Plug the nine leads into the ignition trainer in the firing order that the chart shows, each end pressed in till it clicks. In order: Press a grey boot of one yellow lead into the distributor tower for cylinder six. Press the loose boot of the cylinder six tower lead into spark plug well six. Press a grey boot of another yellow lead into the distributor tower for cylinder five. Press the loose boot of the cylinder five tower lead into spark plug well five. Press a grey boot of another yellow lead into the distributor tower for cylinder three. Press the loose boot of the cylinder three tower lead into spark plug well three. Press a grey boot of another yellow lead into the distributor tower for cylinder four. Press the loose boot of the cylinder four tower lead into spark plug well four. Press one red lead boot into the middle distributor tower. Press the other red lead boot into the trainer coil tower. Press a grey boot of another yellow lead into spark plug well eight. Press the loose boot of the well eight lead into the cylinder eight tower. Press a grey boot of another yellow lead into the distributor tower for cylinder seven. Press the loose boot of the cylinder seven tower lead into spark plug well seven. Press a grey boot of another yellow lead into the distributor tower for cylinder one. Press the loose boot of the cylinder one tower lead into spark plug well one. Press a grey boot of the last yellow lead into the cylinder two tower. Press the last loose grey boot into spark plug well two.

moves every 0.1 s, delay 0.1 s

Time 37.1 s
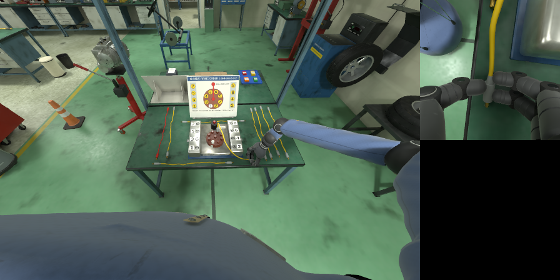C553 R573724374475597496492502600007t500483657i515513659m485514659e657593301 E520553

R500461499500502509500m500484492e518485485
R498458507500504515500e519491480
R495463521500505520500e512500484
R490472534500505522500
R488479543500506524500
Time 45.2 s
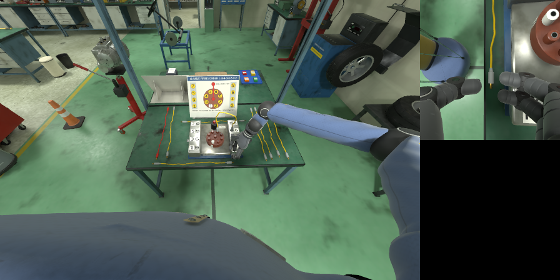C553 R535699368473596492504509599025t500476658i515523660m485523660e642591318 E520553

R488535480505495477500e448491542
R495536493505497484500e458493531
R499532498503498491500e474504515
R500523499e488511503
R500512499
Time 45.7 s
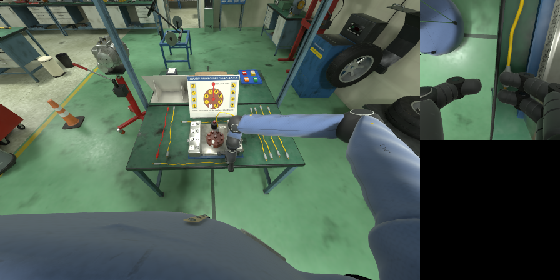C553 R533717361503600498499502600025t500476658i515523660m485523660e625591330 E520553

hold
hold
hold
hold
Rt500495500i500504500m500504500
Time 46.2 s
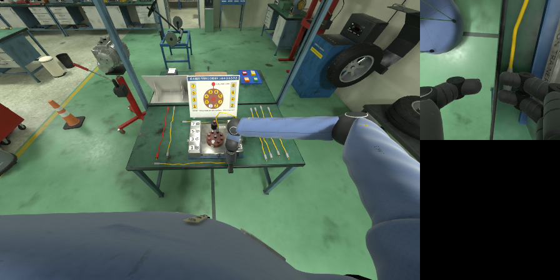C553 R533719361503600498499502600025t500476658i515523660m485523660e624592330 E520553

R499498500t500488501i500513502m500513502
R500497500t500485508i500520515m500520515
R500496500499501501500t500476518i500520516m500520516
Rt500478516i500520513m500520513
R500497500t500485508
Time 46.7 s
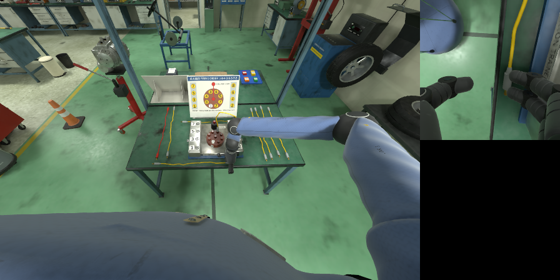C553 R533718361503600498499502600063t500458668i515543673m485543673e625591330 E520553

R500497500i500507502m500507502
R500496500499500500500
hold
R499497500
R500497500499500500500
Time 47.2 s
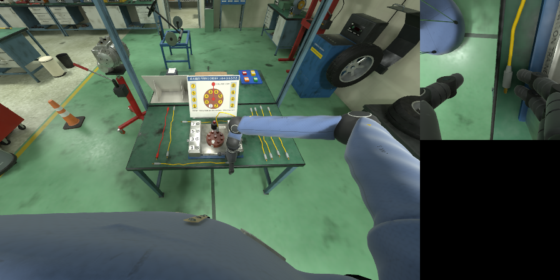C553 R534717361502600497500503600090t500443676i515555678m485555678e625591330 E520553

R500496500
R500497500
R500497500500500501500
R500497500
R500497499499500500500
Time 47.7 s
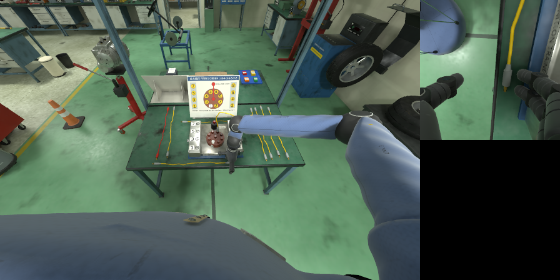C553 R534716362501600496500504600090t500443676i515555678m485555678e627590329 E520553

R499497500
R499497500
R500497500499500500500
R501497500
R500497500500501501500
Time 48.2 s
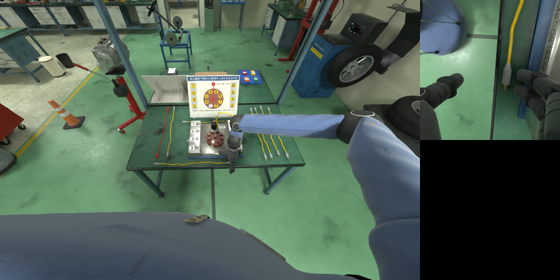C553 R535715362501600494500506600090t500443676i515555678m485555678e627589329 E520553

R500497499
R500497499499500500500
R500497500
R499497501
R499498500
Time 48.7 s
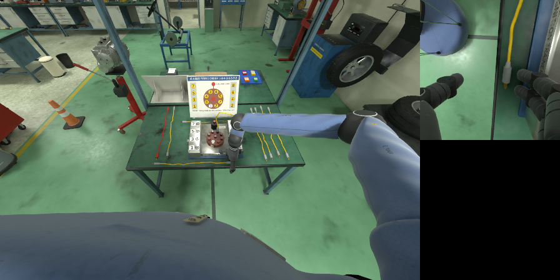C553 R535714362500600493500507600090t500443676i515555678m485555678e627589329 E520553

hold
hold
R499508500
R499517500
R499516499
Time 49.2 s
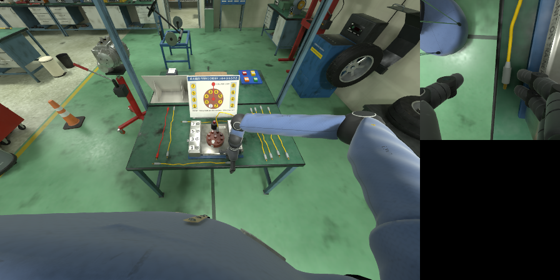C553 R535716362500600493500507600089t500443676i515555678m485554678e627590329 E520553

R499511500
R499507501
R499505500m500503499e500501500
R499503497m500504499e501499500
R499501493
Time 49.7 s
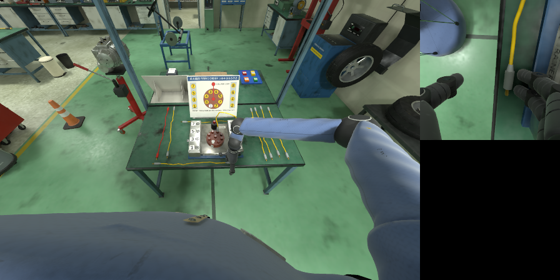C553 R535721362500600494500506600090t500443676i515555678m485555678e627593328 E520553

R499499490m500502500
R499498487m500499500
R499499485
R499499485
R499499487
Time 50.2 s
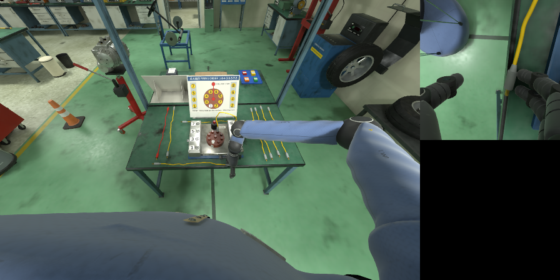C553 R535721356500600493500507600090t500443676i515555678m485556678e628594327 E520553

R499499490
R499499494
hold
hold
hold
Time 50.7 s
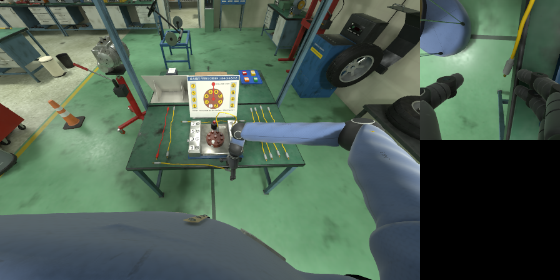C553 R535721352500600493500507600090t500443676i515555678m485556678e629595326 E520553

Rt500501500i500499500m500499500
R499494500t500510499i500491500m500490500
R499490500499499501500t500512494i500488495m500487495
R499488499t500512491i500488492m500488492
R499488499500500500500t500511488i500487484m500487484
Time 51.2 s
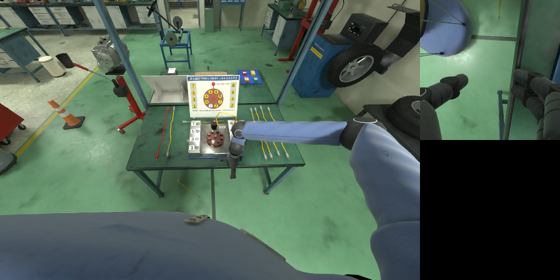C553 R535718352499600492499508600065t500456671i515543674m485543673e630593326 E520553

R498492502t500512488i500488487m500488487
R498496503501501499500i500489491m500489491
R498499503t500505496i500490497m500490498
R497499503501500499500t500502499i500494499m500494500
R497500504t500503500i500495500m500495500
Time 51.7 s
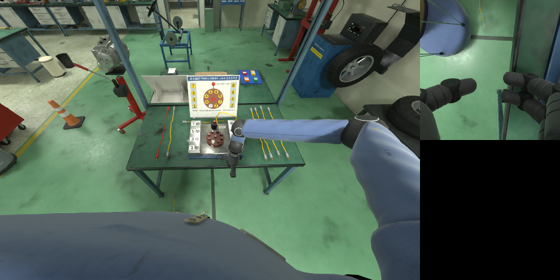C553 R535716354500600494500506600036t500468659i515526660m485526661e629592327 E520553

R498500503t500506500i500496500m500497500e497497503
R498500503t500504499i500499499m500499499
R497500503501500499500t500507497i500497498m500496498
R497500503t500499500i500499500m500499500
R497500503t500503499i500495499m500495499
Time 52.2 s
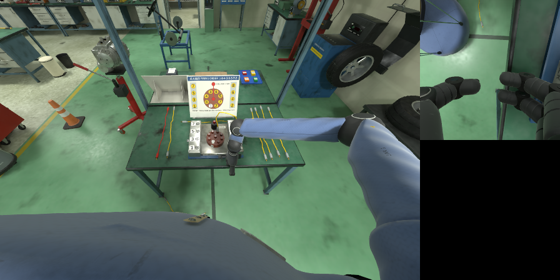C553 R534717356501600494500506600025t500475657i515523659m485522659e627591328 E520553

R497500503501500500500t500500502i500500501m500501501
R498500503t500504499i500498499m500498499
R498500503501500499500t500500501i500502501m500502501
R497500503
R497500503
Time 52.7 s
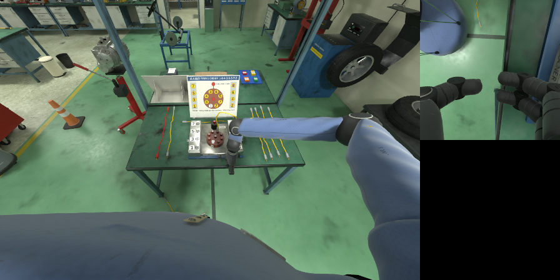C553 R533718358502600496500504600023t500476658i515521659m485521660e626591329 E520553

R497500503501500500500
R497499503
R497499503501500499500
R497500504
R497500503
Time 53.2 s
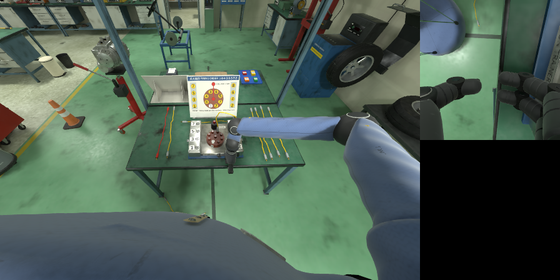C553 R532718360503600497500503600024t500476658i515522660m485522660e625592330 E520553

R498500503501499500500
R498500503
R499500502501500499500
hold
hold
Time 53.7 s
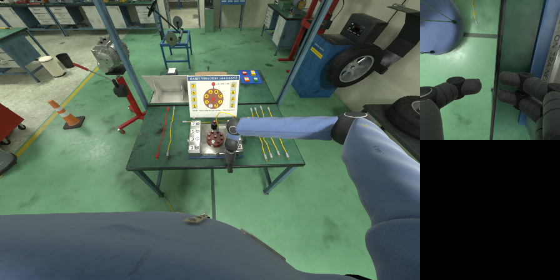C553 R532719362503600498499502600024t500476658i515522660m485522660e623592331 E520553

hold
B498501504
B491505516
B481510532
B471514547
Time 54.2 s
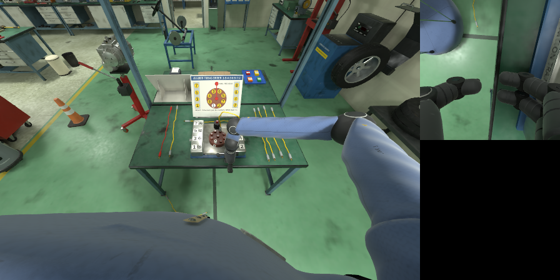C554 R531719361503600498499502600024t500476658i515522660m485522660e621592330 E520553

B465516558
B461518565
B459519568
B461518564
B466516557
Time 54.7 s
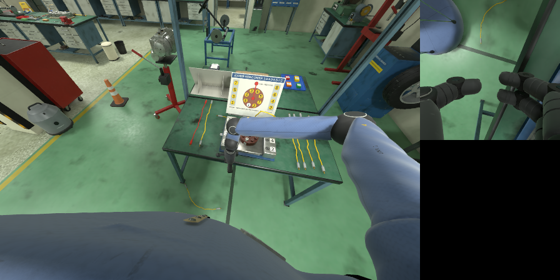C553 R533718361504600498499502600024t500476658i515522660m485522660e624592330 E520553

B473513545
B482509530
hold
hold
hold
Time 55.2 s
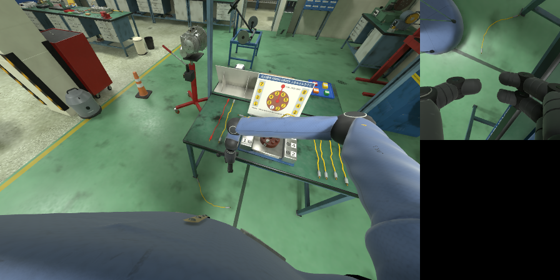C553 R533719362504600498500502600024t500476659i515522660m485522660e625592331 E520553

hold
R497497498500500500500
R496497498
hold
hold
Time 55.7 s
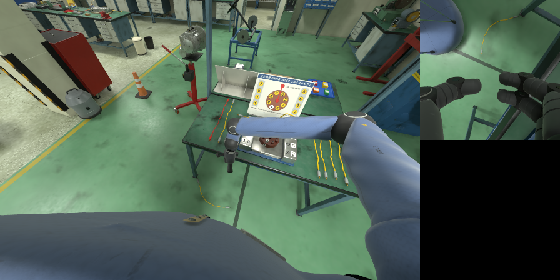C553 R532718361503600498499502600024t500476659i515522660m485522660e623592331 E520553

hold
R500506497500498500500
R500515494500496501500
R501528492500495501500
R503538489500496501500e501522490
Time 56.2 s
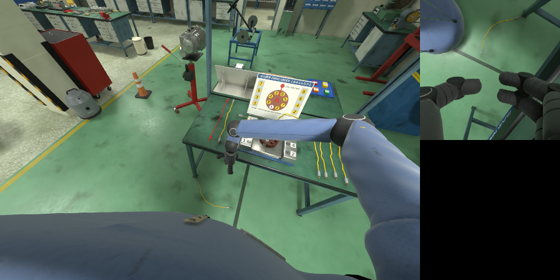C553 R532723360503600498496502600024t500476659i515522660m485522660e624594330 E520553

R503545487500497501500e500525489
R504547488500497501500e500527488
R505548487500497501500e499528487
R506547486501497501500e499527486
R507546486501498500500e499526485
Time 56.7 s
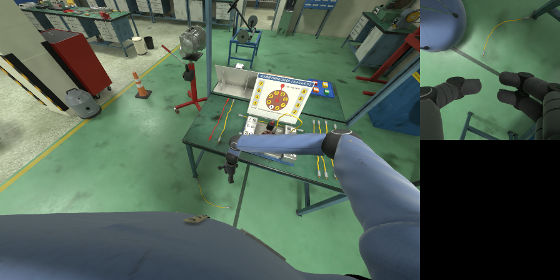C553 R535749354501600497489504599024t500476659i515522660m485522660e622607324 E520553

R508547485500498500500e498527485
R509547486e497526485
R509546486e497525485
R510547485501501500500e496526485
R509547485501502500500e494527484
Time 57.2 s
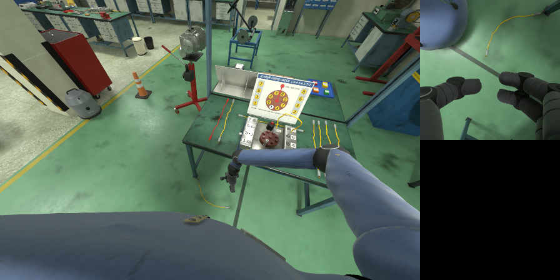C553 R540776346502600496487504599024t500476659i515522660m485522660e620622317 E520553

R509547485501503499500e492527483
R509546486501504499500e491527483
R509546486501504499500e490527483
R508545486502504499500e488526483
R506541487502504499500e487524484
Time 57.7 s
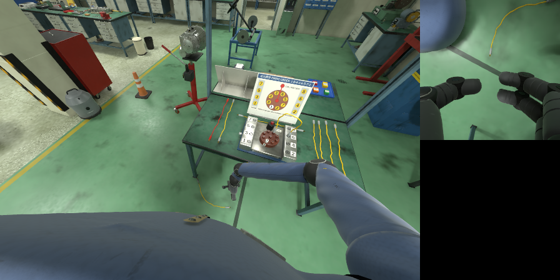C553 R545802339503600496493504600024t500476659i515522660m485522660e614636309 E520553

R505536489502504500500e487522485
R503529493502504500500e488518488
R501522497501504499500
R500512499
R500502500501501500500
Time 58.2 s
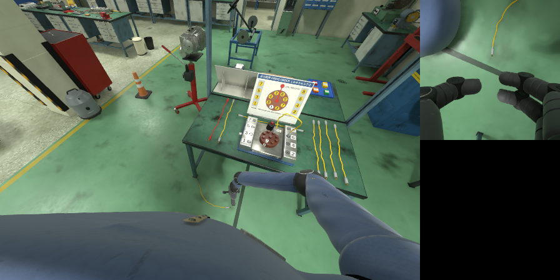C553 R548819335504600497501503600024t500476659i515522660m485522660e606648302 E520553

hold
hold
hold
R499501499
R499504500e499505501
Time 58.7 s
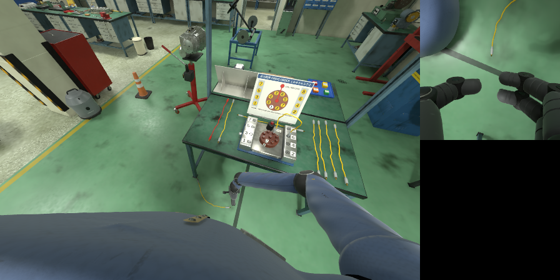C553 R548819335504600498501502600024t500476659i515522660m485522660e606648302 E520553

R499507500e499509501
R499510499e500512501
R500512499e500514500
R499516500e500518500
R500519500e499521500
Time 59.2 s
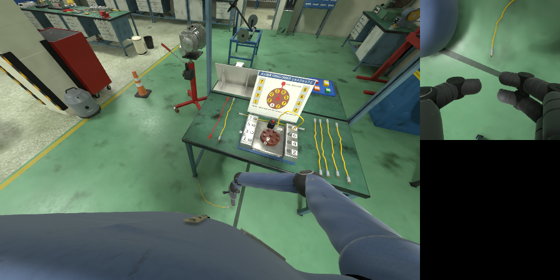C553 R548819335504600498501502600024t500476659i515522660m485522660e606647302 E520553

R499522499e498523499
R500524500e496524499
R499524500e496524499
R500522500e498523499
R500519499e500521500
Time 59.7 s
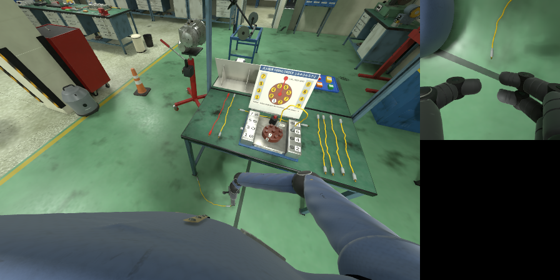C553 R548821335503600498501502600024t500476659i515522660m485522660e605649301 E520553

R500518500e500520500
R500519500e499521500
R500518500e500520500
R499519500e499521500
R500520500e498521500
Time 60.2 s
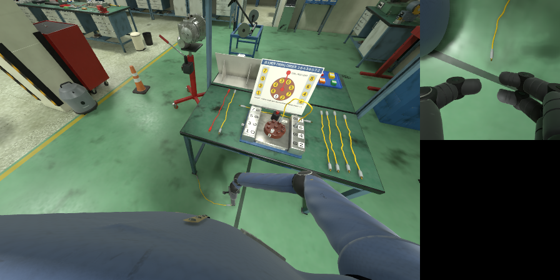C553 R548821335504600498501502600024t500476659i515522660m485522660e605648301 E520553

R500520499e499521500
R500518499e501520500
R499519500e499521500
R499519500e499521500
R499519500e500521500
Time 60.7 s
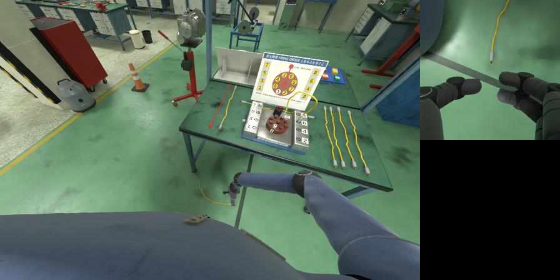C553 R548821335503600498501502600024t500476659i515522660m485522660e605648301 E520553

R500520500e500522500
R500522500e499523499
R500520500e499522499
R500519500e499520500
R500518499e499520500
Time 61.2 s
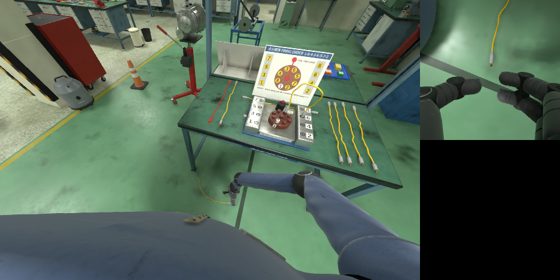C553 R548821335504600498501502600024t500476659i515522660m485522660e605649301 E520553

R499518499e499520500
R500518500e500521500
R500519500e499521500
R500519500e499521500
R499520500e498522500
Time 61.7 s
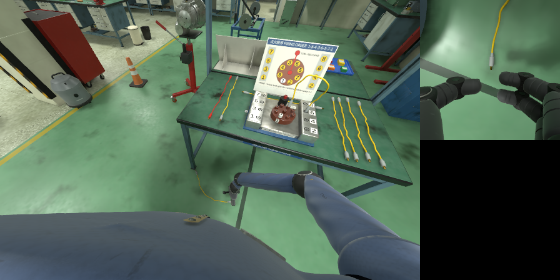C553 R548821335504600498501502600024t500476659i515522660m485522660e605649301 E520553

R500519500e500521500
R500519499e500521500
R500519500e499521500
R500519500e499521500
R500519500e499521500
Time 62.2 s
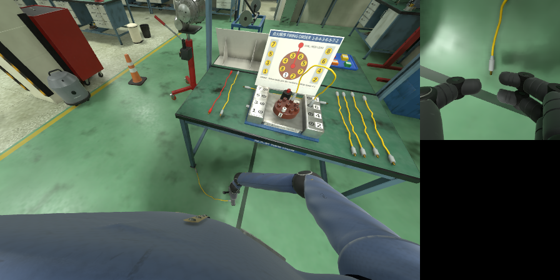C553 R548821335504600498501502600024t500476659i515522660m485522660e606648302 E520553

R500520500e499521499
R500519500e499521500
R499519499e499521500
R499518500e500521500
R500519500e499521500
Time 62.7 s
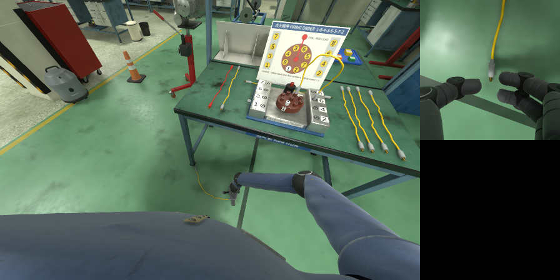C553 R548821335504600498501502600024t500476659i515522660m485522660e606648302 E520553

R501520500e499521500
R500519500e500521500
R500516500e502520500
R500513500e503517501
R500511500e501514501
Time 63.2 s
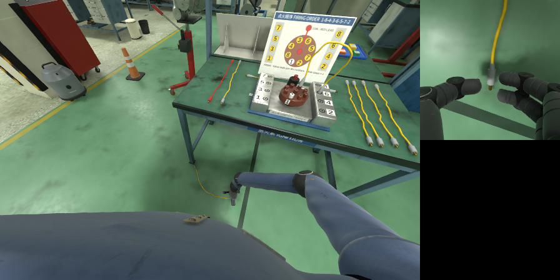C553 R548819335504600498501502600024t500476659i515522660m485522660e607648302 E520553

R499507499e499510500
R499503500e498505500
hold
R500500500
hold
hold
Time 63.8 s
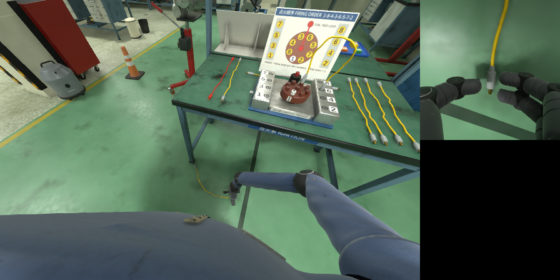C553 R548819335504600498501502600024t500476659i515522660m485522660e607648302 E520553

R498505501
R497510502500501500500
R497514501
R499515501
R500512501
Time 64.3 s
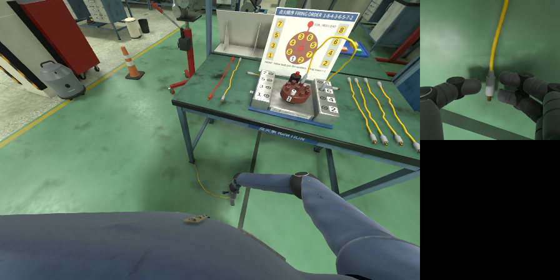C553 R547824335503600498502502600024t500476659i515522660m485522660e603651301 E520553

R500508500
hold
hold
hold
hold
hold
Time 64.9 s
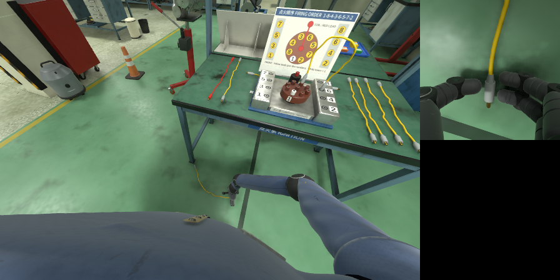C553 R547827336503600498502502600024t500476659i515522660m485522660e600653300 E520553

R501500501
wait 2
R500499500
hold
Rt500505500i500496500m500496500
Rt500506500i500495500m500495500
Ri500495500m500495500
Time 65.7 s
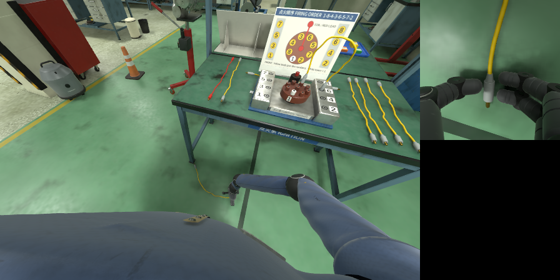C553 R547828336503600498502502600020t500478659i515521660m485521660e600653300 E520553

Rt500503500i500495500m500495500
Rt500503500i500495500m500495500
Rt500498500i500495500m500499500
Ri500495500
Ri500498500m500501499
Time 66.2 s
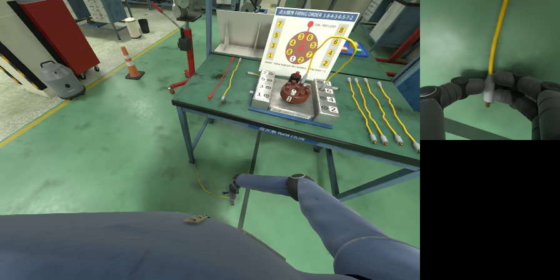C553 R547827336503600498502502600012t500480659i515514660m485516661e600653300 E520553

Rt500508496i500496497m500494497
Rt500515492i500491494m500488494
R500498500t500517491i500489493m500486493
R500494500i500489494
R500488500t500516491i500488493m500486493e507493505
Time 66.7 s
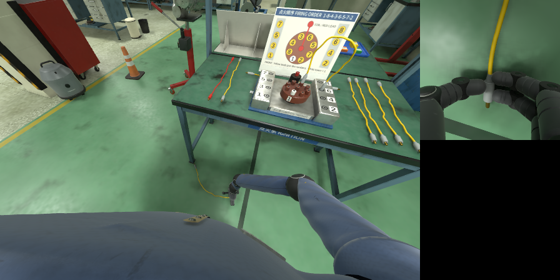C553 R547827336503600498502502600008t500483658i515512659m485514659e600653300 E520553

R500478500e515487508
R499468500t500513493i500489495m500488495e522483508
R500458500i500490495e527479508
R500452499e529476508
R499448500t500511494i500492496m500490495e529474508
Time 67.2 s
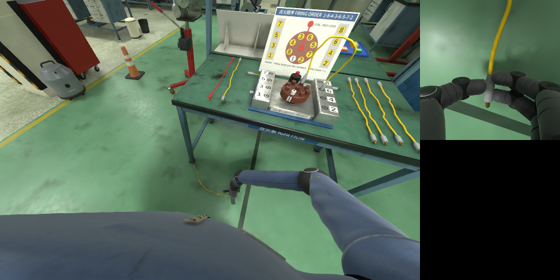C553 R547808336504600499502501600007t500483658i515512660m485514660e614642304 E520553

R499448500t500508496i500493497m500492496e526475508
R500448500t500506497i500495498m500494497e523475508
R499449500t500504499i500497499m500496499e521475507
R499453500e517477507
R500459500499500499500e513481506
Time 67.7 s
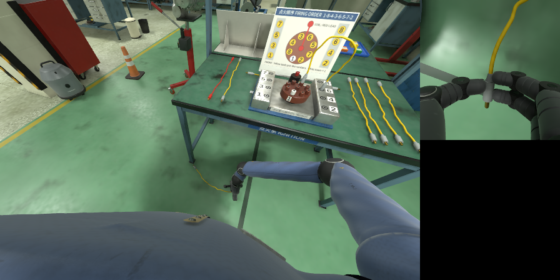C553 R547783336503600499502501600008t500482659i515512660m485514661e625631307 E520553

R499469500t500505497e509486505
R499479500m500496498e505491504
R500489499t500505497i500495498m500495498e502495502
Rt500506497i500495497
hold
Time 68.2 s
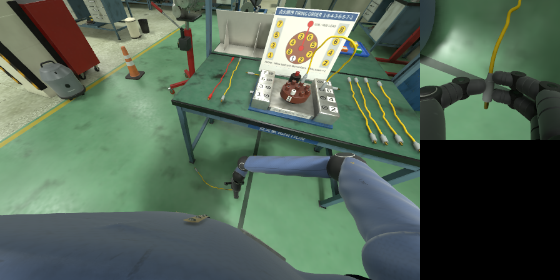C553 R547771336504600498502502600008t500483659i515512661m485514661e630623309 E520553

Rt500507496i500494496m500494497
hold
hold
Rt500508495i500493496m500493497
hold
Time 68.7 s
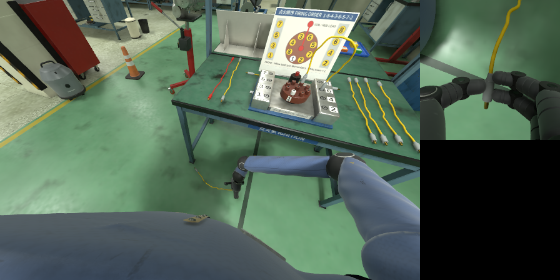C553 R547771336504600498502502600008t500483659i515512661m485514660e630623309 E520553

R499497500
R499494500t500510494i500492495m500492496e501496500
R500490500e500491499
R500487500e500488499
R500485500e500486499
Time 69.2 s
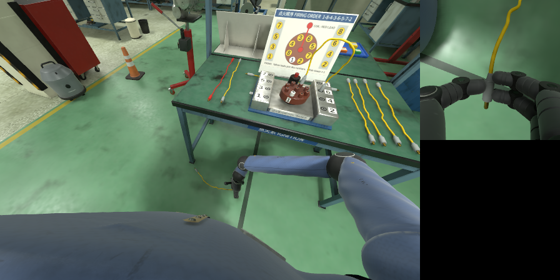C553 R547771336504600498502502600008t500483659i515512661m485513660e630624309 E520553

R499482500t500511493i500490494m500491495e500483500
R499478500e501480500
R500476499t500513493i500489494m500489495e502479499
R500473500e503477499
R499474500t500514491i500488493m500489494e501477500
